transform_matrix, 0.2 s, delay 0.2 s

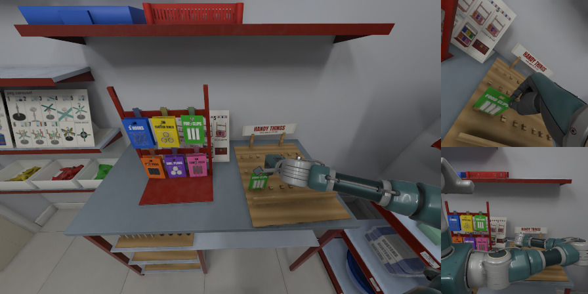R 533 -284 140, 23 -4 -97, 96 -15 23, 0, tips 15 40 125, 16 55 126, 6 43 74, -10 40 66, -22 39 60. Base. Camera 137 -19 626, 77 -12 -62, -16 -99 0
matrix: 0.157 0.960 0.232 0.533 0.988 -0.153 -0.036 -0.284 0.001 0.235 -0.972 0.140; gripper: 0.000; thumb: 0.015 0.040 0.125; index: 0.016 0.055 0.126; middle: 0.006 0.043 0.074; ring: -0.010 0.040 0.066; little: -0.022 0.039 0.060
base: 0.000 0.000 0.000

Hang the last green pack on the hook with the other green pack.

matrix: 0.157 0.960 0.231 0.533 0.988 -0.153 -0.036 -0.285 0.001 0.234 -0.972 0.142; thumb: 0.016 0.048 0.122; index: 0.018 0.047 0.123; middle: 0.006 0.043 0.070; ring: -0.010 0.040 0.062; little: -0.020 0.039 0.056
